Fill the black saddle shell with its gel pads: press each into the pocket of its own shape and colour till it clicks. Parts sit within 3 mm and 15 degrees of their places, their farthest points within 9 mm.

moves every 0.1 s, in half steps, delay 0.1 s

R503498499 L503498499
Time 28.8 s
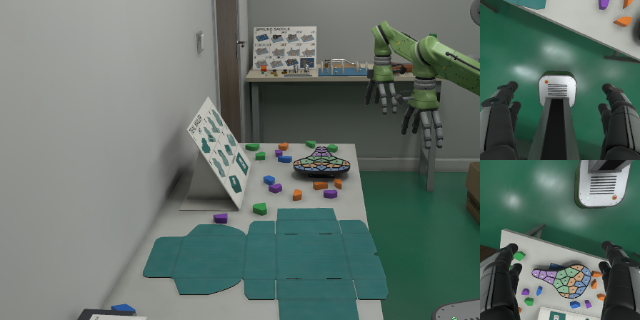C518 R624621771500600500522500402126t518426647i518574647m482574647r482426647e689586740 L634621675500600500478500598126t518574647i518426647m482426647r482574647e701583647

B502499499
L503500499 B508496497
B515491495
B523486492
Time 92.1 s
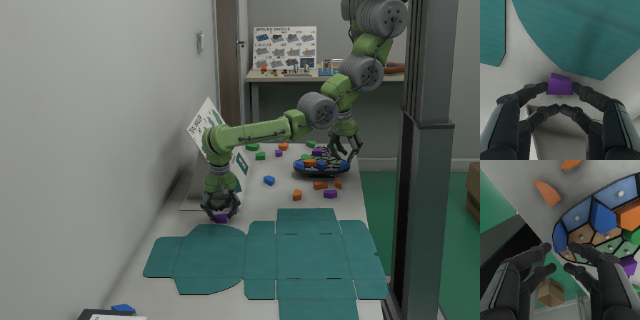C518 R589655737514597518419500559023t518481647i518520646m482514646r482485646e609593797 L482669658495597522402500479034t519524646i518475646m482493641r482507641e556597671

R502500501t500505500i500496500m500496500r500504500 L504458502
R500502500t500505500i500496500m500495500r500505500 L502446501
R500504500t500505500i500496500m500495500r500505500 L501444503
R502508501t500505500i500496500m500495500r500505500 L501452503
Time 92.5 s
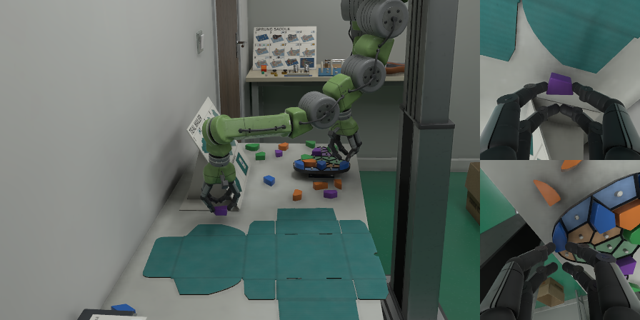C518 R589655737514597518419500559012t518487647i518515646m482510647r482489646e609593797 L482662658495597522402500479034t519524646i518475647m482493642r482507641e557596672

R501514503t500505500i500495500m500495500r500505500 L502466501
R502520505t500505500i500495500r500504500 L502482501
R503526508t500504500
R503532511i500495500
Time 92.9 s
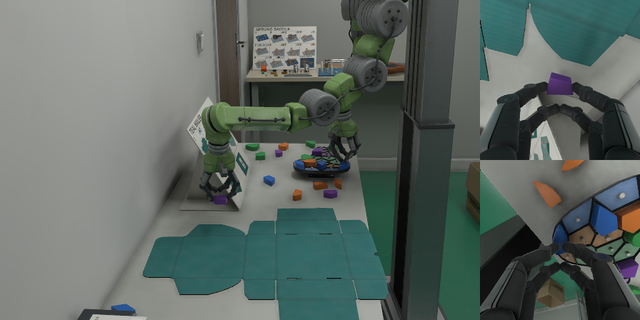C518 R588656737514598517419501559004t518492647i518512646m482506647r482493647e609594797 L482654658495597522402500479034t519524646i518475647m482493642r482507641e557595672

R502534513t501503500
hold
R502530513t501497500i500498500m500503499r500497499
R500508509t502495500i500499500m500505499r500496499
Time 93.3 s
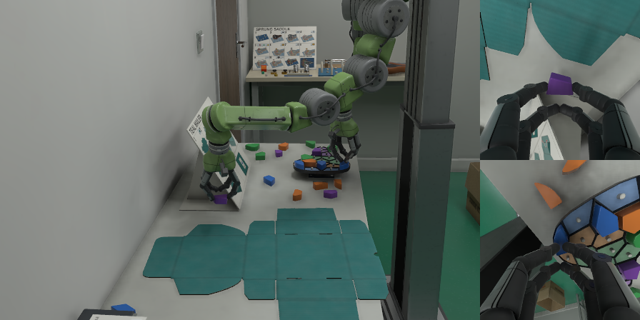C518 R589657737512598515419501559002t517493647i518512646m482507648r482493648e610594798 L482654659495597522402500479034t519524646i518475647m482493642r482507641e557594672

R500488504t502494500
R502484501i500501501m500503500
R503486499t500498500
Rt499501500
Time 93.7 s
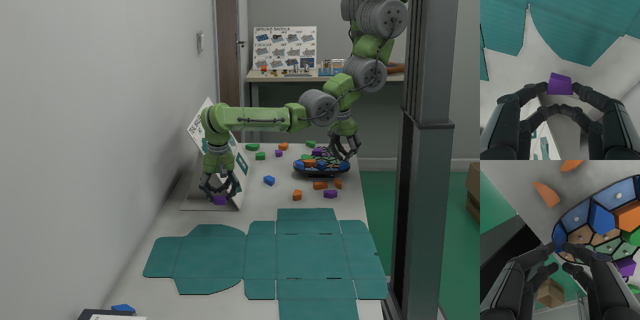C518 R588655737514597518419500559007t519487647i518510646m482511647r482490647e609593797 L481655658495597522402500479034t519524646i518475647m482493642r482507641e557595672

hold
hold
Rt500501500
R500488500 L505490498
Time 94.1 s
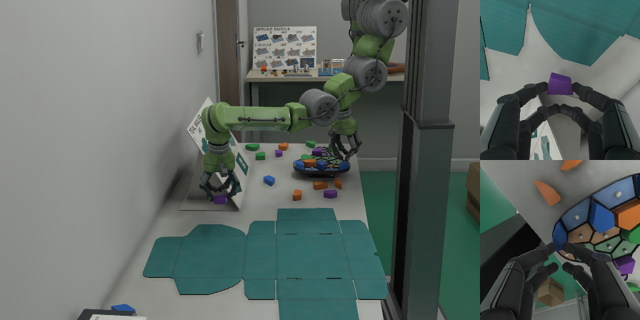C518 R589654737514597518419500559007t518488646i518511647m482511647r482489647e609593797 L482654658495597522402500479034t519524646i518475647m482493642r482507641e557595672

R502466501 L515478497
R504460502 L531464494i500522492
R504472502 L547458489
R504488502 L559462483
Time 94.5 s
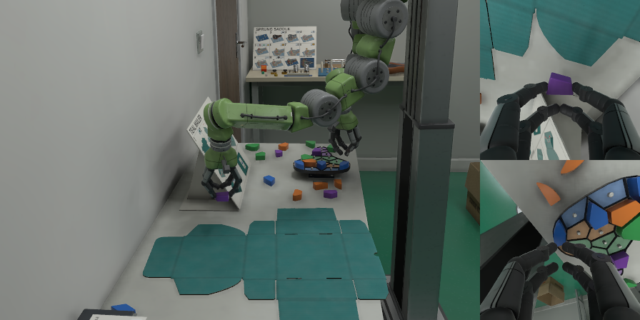C518 R588649737514597518419500559006t518489646i518511647m482511647r482489647e609590797 L485650657495597522402500479034t519524646i518475647m482493642r482507641e560595672

L568476479
L564492482
L549508485
L530514491
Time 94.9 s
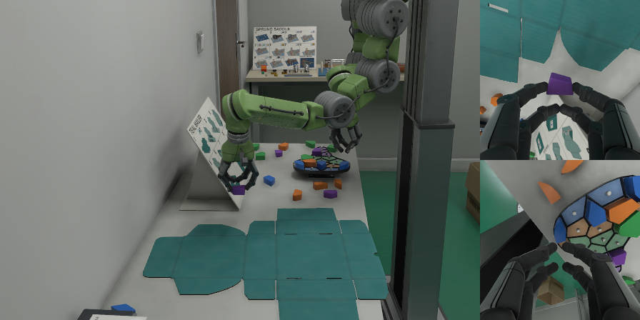C518 R589647737514597518419500559006t518489646i518511647m482511647r482489647e609589797 L498645653495597522402499479034t519525646i518475646m482493642r482507641e571598673

hold
L506502501
hold
hold
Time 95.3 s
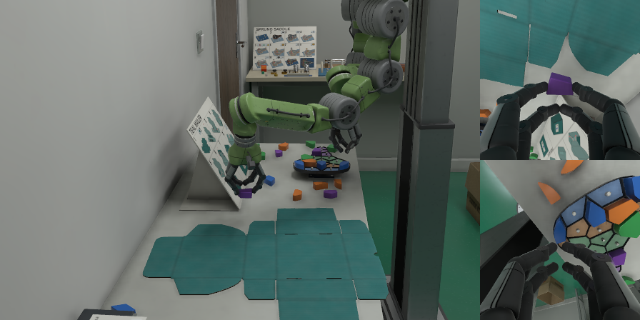C518 R588647737514597518419500559006t518489646i518511647m482511647r482489647e609589797 L501647652495597522402500479034t519525646i518475646m482493642r482507641e572598673

B498502496
B491509484
R502498501 L502498501 B481520467
B472530450
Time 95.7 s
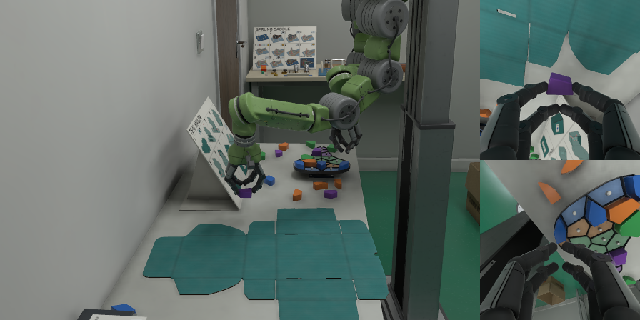C518 R589648737514597518420501560006t518489646i518511647m482511647r482489647e611589796 L500647654496597522402500481034t519525646i518475646m482493642r482507641e572598673

B466537438
B462541432
B462542432
B465539436
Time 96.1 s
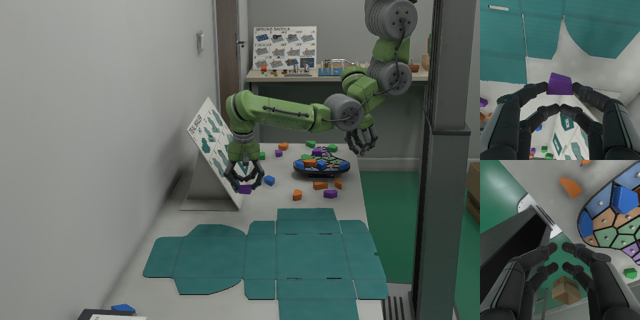C518 R603647728517597516431500573006t518489646i518511647m482511647r482489647e634589782 L502647660499597522400500497034t519525646i518475646m482493642r482507641e575598668

B471532446
B479523461
B489513478
hold
